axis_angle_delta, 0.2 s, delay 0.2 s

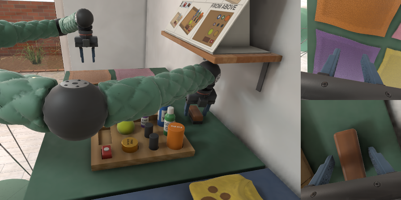R 985 -199 30, 5 30 -95, 98 -18 0, 71. L 554 239 152, 0 0 -100, 100 0 0, 44. Base. Camera 587 -893 460, 24 86 -44, 97 -25 4

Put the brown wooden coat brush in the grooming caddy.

right position: 0.0 0.0 0.0; rotation: 0.72 -0.69 0.02 0.3; gripper: 5.7
left position: 0.0 0.0 0.0; rotation: 1.00 0.01 -0.03 0.1
base: 0.0 0.0 0.0
